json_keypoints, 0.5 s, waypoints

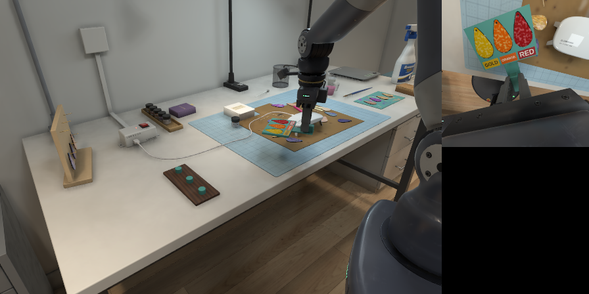R 369 -282 841, 0 0 -100, 12 -99 0, 15. Base. Camera 182 473 1193, 46 -74 -49, -86 -52 -3
{"arm": {"points": [369.3, -282.1, 961.4, 366.9, -264.7, 841.4, 371.0, -299.5, 841.3]}, "base": [0.0, 0.0, 0.000]}

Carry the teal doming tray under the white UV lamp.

{"arm": {"points": [261.8, -370.2, 940.9, 266.7, -357.0, 820.9, 255.6, -383.4, 820.9]}}
